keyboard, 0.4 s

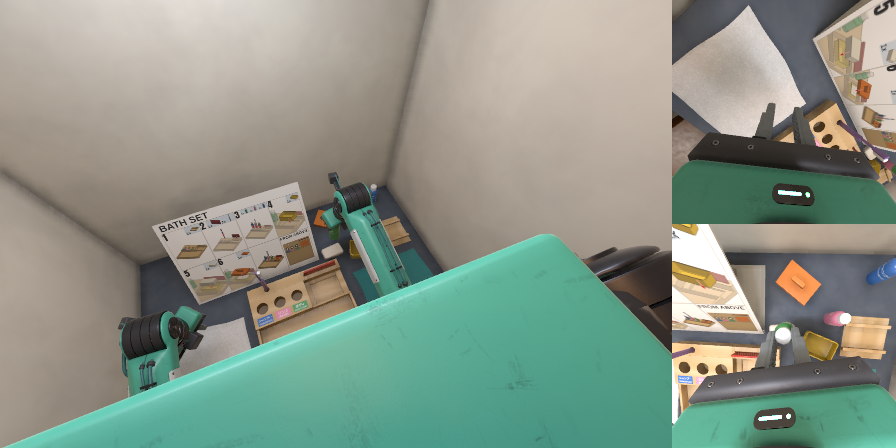R -3 704 466, -21 93 31, 82 -1 57, 22. L -355 731 140, -7 98 19, 39 -15 91, 26. Base. Head -21 57. Camera 889, 0 84 54, 100 0 0

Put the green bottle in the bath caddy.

R> a50 s79 q7 x22
